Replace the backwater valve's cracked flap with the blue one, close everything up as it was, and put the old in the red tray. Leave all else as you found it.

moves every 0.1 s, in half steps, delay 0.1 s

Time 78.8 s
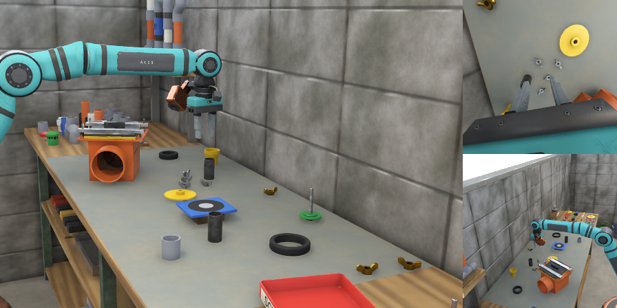C514 R478589695500600500411500454040

R391366535500612500500
R370390541500612500500
R351422549500612500500
R339450551502612501500
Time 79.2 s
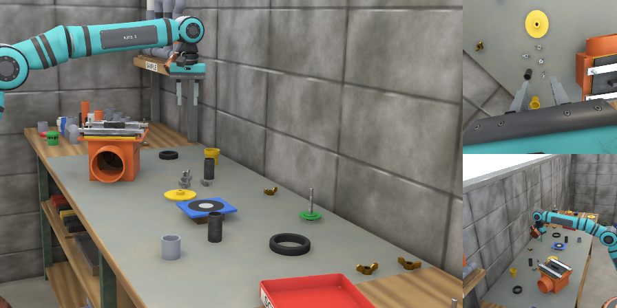C514 R461571701500600500400500510040

R332474555502612501500
R330488554502612501500
R329498556500612500500
R334500554500610500500
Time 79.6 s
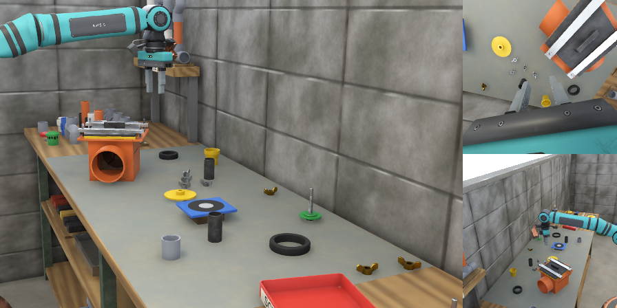C514 R429567712500600500433500574040

R351504549500598500500
R375506540502580501500
R411510527502552501500
R442512516
